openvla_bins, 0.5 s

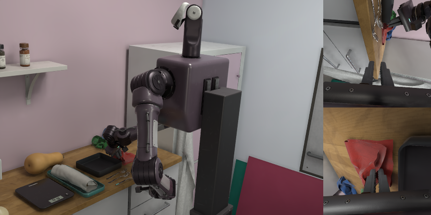R -234 262 1931, 10 63 77, -59 66 -47, 6. L -56 338 1700, -27 -7 96, 0 -100 -8, 14. Base. Camera 1708, 6 -96 -27

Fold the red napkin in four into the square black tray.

129 128 129 128 128 128 11 128 128 128 128 128 128 32 128 128 128
